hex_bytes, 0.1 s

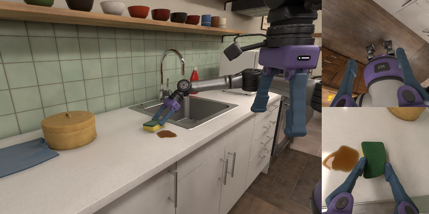R -16 333 853, -62 67 -40, -54 0 84, 44. L 204 120 324, 0 100 0, 0 0 100, 100. Camera 367, 0 30 96, 100 1 0

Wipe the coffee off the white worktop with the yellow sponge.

7D877B7FE80080080092A800800800800800800000
